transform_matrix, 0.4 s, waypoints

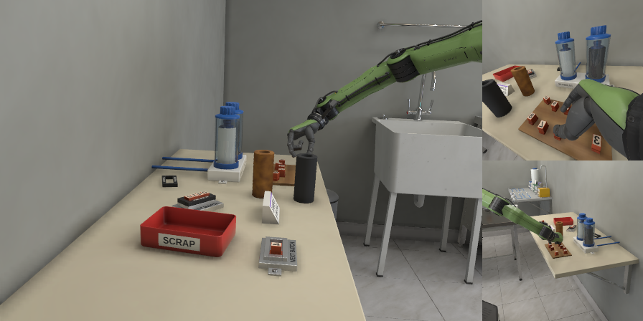R 333 -650 72, 40 52 -75, 81 -59 2, 17, tips 15 24 124, 15 69 125, 7 43 70, -10 40 64. Base. Camera 1311 275 376, -60 -76 -24, -79 61 4
matrix: 0.431 0.806 0.405 0.333 0.614 -0.591 0.523 -0.650 0.661 0.023 -0.750 0.072; gripper: 0.017; thumb: 0.015 0.024 0.124; index: 0.015 0.069 0.125; middle: 0.007 0.043 0.070; ring: -0.010 0.040 0.064
base: 0.000 0.000 0.000

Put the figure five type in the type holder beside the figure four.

matrix: 0.163 0.967 0.196 0.323 0.967 -0.196 0.164 -0.696 0.197 0.163 -0.967 0.088; gripper: 0.018; middle: 0.006 0.043 0.074; ring: -0.010 0.040 0.066
